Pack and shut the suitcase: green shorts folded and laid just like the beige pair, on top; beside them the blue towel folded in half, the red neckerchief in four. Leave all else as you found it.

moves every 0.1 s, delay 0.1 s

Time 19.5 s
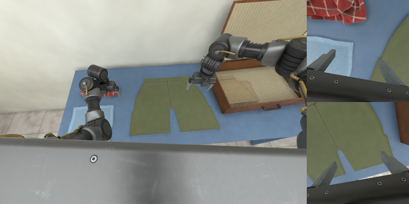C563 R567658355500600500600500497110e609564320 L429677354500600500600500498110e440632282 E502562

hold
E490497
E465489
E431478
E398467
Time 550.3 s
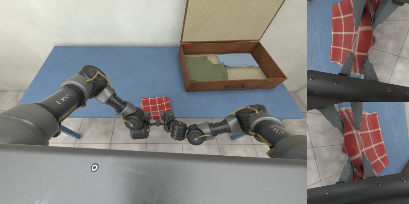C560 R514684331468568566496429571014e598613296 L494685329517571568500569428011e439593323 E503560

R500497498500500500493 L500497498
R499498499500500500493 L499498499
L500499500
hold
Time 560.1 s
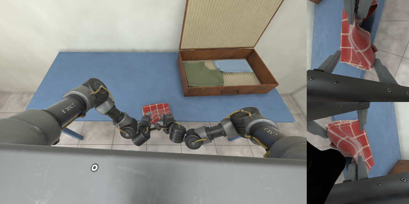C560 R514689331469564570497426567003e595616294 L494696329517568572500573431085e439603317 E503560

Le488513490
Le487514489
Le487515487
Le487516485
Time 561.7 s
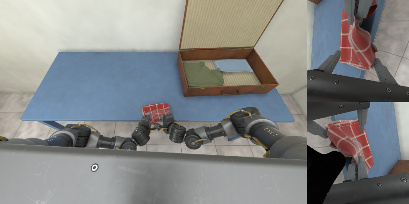C560 R514689331469564570497426567003e595617294 L494696329517568572500573431085e418633277 E503560

R500502500 L500500499e501513466
R498506499499501500500 L497501497503500499500e500508477
R497510499499503500500 L494502495505500500503
R496512499499503500500 L493504493507500500500
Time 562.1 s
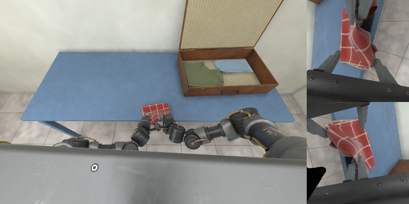C560 R513692331470565570498426568003e593618294 L492696328517565574500575434085e418637267 E503560

R497512499499503500500 L494504492507500500504
R497509499 L495505492508500500500
R496508498500502500500 L497505492509500500500
R496506499500502500500 L497507492510500500500
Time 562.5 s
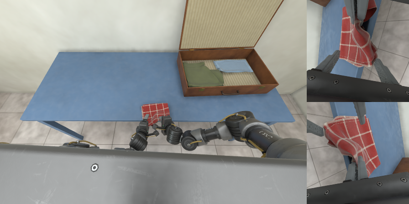C560 R512695331472566570500427568003e591620292 L491698325517558580500581441089e419638264 E503560

R497506499499502500500 L497507492510500500500
R497505499 L498508493510500500500
R496505499499501500500 L498510492510500500503
R496504500500502500500 L498511492510500500500
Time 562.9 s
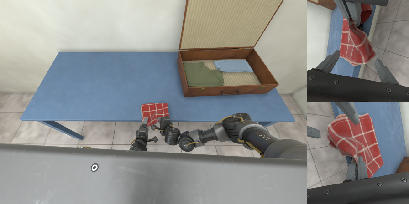C560 R510698330474566570502428569003e588622290 L490702322517544588500589455089e425641257 E503560

R497503499500502500500 L499511493509500500504
R497502499 L499511494509499500500
R498501500500501500500 L499509494507500500500
L500507495505500500500
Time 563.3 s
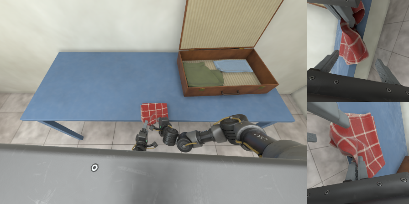C560 R509699330475566571503428569003e586623289 L489706319517533593500594466093e433642251 E503560

R499500500499501500500 L500505497503500500500
hold
hold
L499500500500500500500
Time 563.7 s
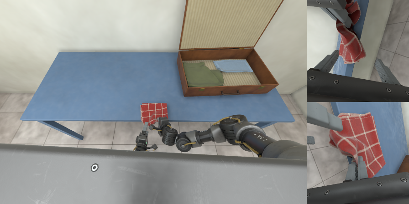C560 R509699330476567570504428570003e585624289 L489707318517530594500595469093e436642250 E503560

hold
L500500500500500500503
L500500501
R501501500501499500500 L501500503500500500505
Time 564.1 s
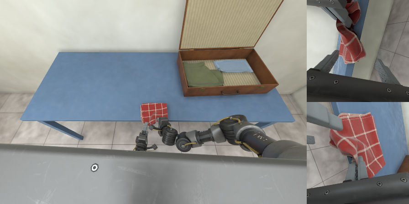C560 R509699330476567570504428570003e585624289 L489707318517530594500595469094e436642250 E503560

L501501505
R502501500501499500500 L502502507500500500504
R502500500502499500500 L503502509
R503501500502498500500 L503501511500500500503
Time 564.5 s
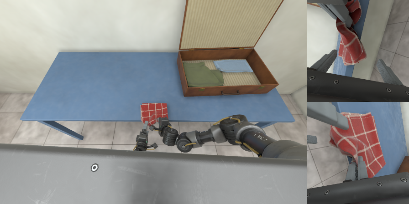C560 R509699330475565571502427568003e586623289 L490708321517530594500595469102e438642251 E503560

R502501500502498500500 L502501512
R502501500502498499500 L502501513
R502501500502499499500 L502500514
R502500500502499500500 L501499515
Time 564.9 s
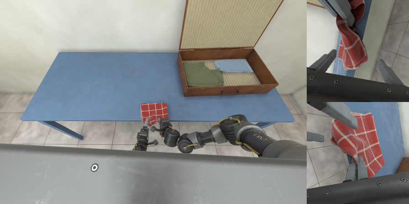C560 R510700330473564572500425566003e586623289 L490708326517530594500595469105e439642253 E503560

R502501500502500500500 L501500515
R502501500502500500500 L501500515
R501500500502499500500 L501500514
R501500500502499500500 L500499514
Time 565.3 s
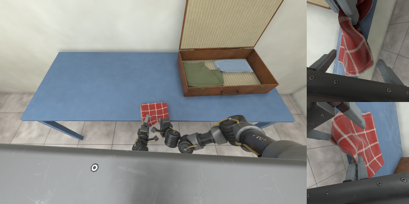C560 R511700330472561574500423564003e586624289 L491708332517530594500595469105e441641257 E503560

R501500500503500500500e499504495 L501499511
Re500506492 L501500507500500500487
R500500500502500500500 L500497502
L500493498500500500475
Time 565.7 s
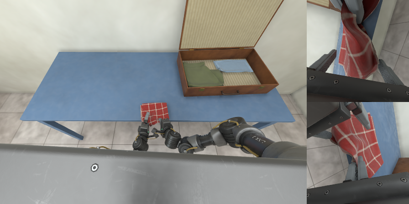C560 R511700330472559576500421562003e585625287 L491707336517530594500595469100e441641259 E503560

L500490495e489499503
L499490493500500500483e490499502
L500491491e491500500
L500493489500500500487
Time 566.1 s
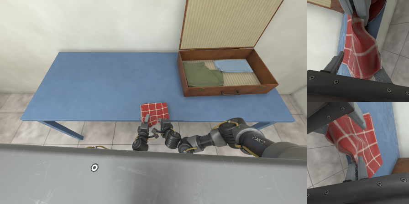C560 R511700330472559576500421561003e585626286 L491704333517530594500595469069e436641259 E503560

L500493489
L500489489501500499487
L500486487
L501480488503499500489
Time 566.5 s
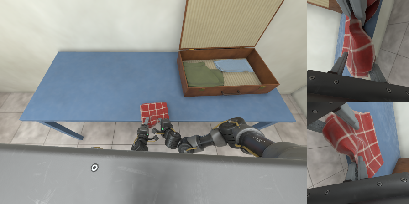C561 R511700329472559576500421562003e585625284 L491703329517532593500595468047e434641256 E503560

L499490491
R500501500 L501495499
L500498502500500500500
hold
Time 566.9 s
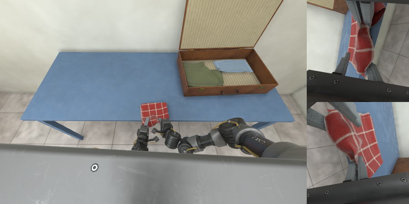C560 R511700330472559576500421561003e585626287 L491699328517530594500595469040e432641258 E503560

hold
L500499499
hold
hold
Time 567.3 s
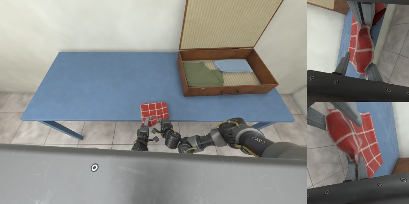C560 R511700330472559576500421561003e585626287 L491699328517530594500595469040e432641258 E503560

hold
hold
hold
L500499501500500500496
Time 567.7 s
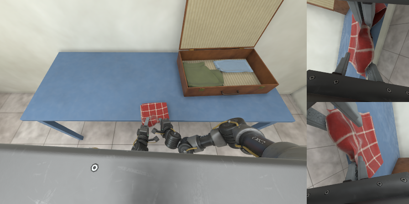C560 R511700330472559576500421561003e585626286 L491699328517530594500595469040e432641258 E503560

L501499503500500500484
L501500505
L500501504500500500476
L500502502
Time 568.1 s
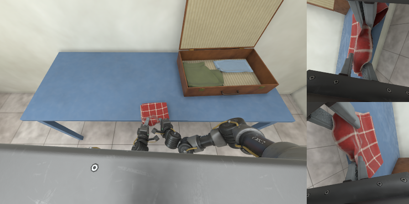C560 R511700330472559576500421561003e585626286 L491699329517530594500595469017e432641258 E503560

L500503501500500500494
L500503500500500500494
L500503499
L500503499
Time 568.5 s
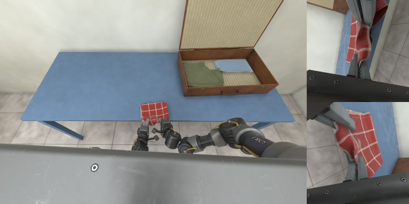C560 R511700330472559576500421561003e585626286 L491700329517530594500595469004e433641258 E503560

hold
hold
hold
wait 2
Le498501493
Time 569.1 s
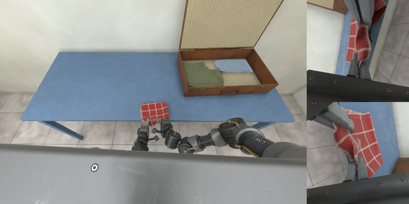C560 R511700330472559576500421561003e585626286 L491700329517530594500595470004e433641258 E503560

Le498502487
Le498503483
L500500500499500500500e499502484
R500499500499500500500 L500499500498500500500e496501490
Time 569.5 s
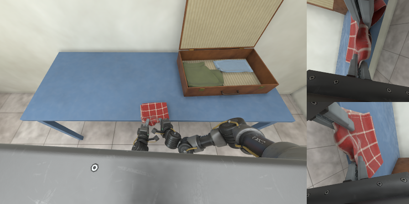C560 R511700330472559576500421561003e585625287 L491700329517530594500595470004e433642254 E503560

R500498500 L500498501497500500500
R500496501498500500500 L500496502495500500500
R499493502497499500500 L500494503493500500500
R499491503496499500500 L500492503491500500500
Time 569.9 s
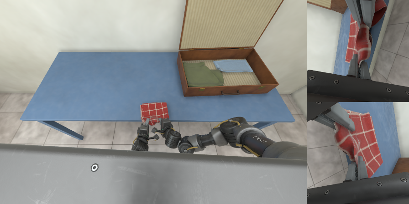C560 R511699330472561575500422563003e586625287 L491699330517535592500593464004e431642252 E503560

R500491503496500500500 L500490504489500500500
R500490504495500500500 L500488504489500500500
R500489505495500500500 L500488505489500500500
R500488506496500500500 L500489505489500500500
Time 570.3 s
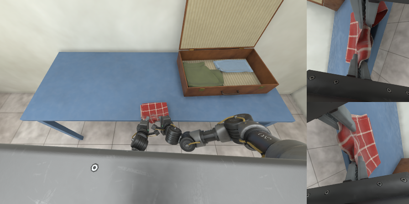C560 R511694332472566570499427568003e591621291 L491694331517550585500586449004e423641255 E503560

R499489505496500500500 L500488506489500500500
R500487506495500500500 L500487506490500500500
R500487506495500500500 L500487506490500500500
R500486507494500501500 L500486507490501500500
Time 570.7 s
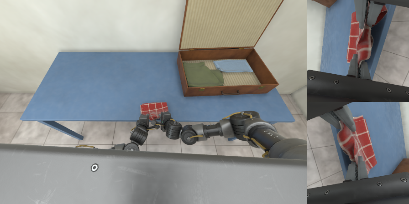C560 R511690334472570566499431572003e594619292 L491690333517561578500579439004e420640258 E503560

R500486508493500501500 L500485509490500500500
R500485510493500500500 L500485511491500500500
R499484511493500500500 L501484512491500500500
R500484512493500500500 L500483512491500500500
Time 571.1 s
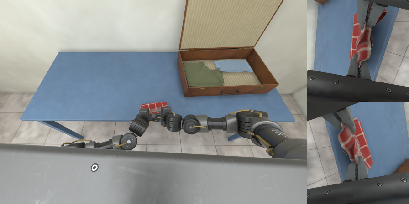C560 R510683338472576559500438579003e598616293 L491683338517572568500569427004e417638265 E503560

R500483512493500500500e500497503 L500483512490500500500
R500483512494499500500 L500483512491500500500
R500482512494499500500 L501483512491500500500
R501484511493500500500 L500484511491500500500
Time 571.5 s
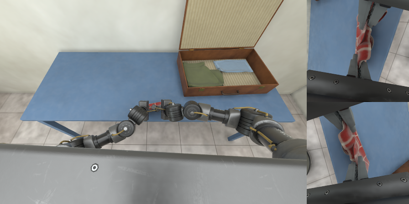C560 R511677343471580553499445583003e598616294 L491677342517579559500560420004e419637266 E503560

R501483511493500499500 L500483511491500500500
R500483511494500499500 L500482511492500500500
R499483511494500500500 L500483511493500500500
R500484511494500500500 L500483512494500500500
